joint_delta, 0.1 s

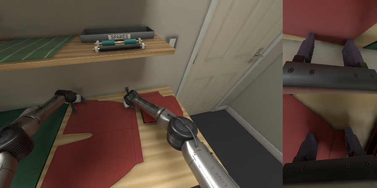R joints 77 -7 -88 40 70 -59 20, 701 97 24, 37 21 -91, 50 -87 0, 57. L joints 80 40 -96 40 89 -48 13, 737 500 24, 46 8 -88, -18 98 0, 59. Torso joints 334. Base. Head 0 45. Camera 241 0 606, 71 0 -71, 0 -100 0

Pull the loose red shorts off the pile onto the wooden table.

R500499500498500501499500 L499500500499500500500500
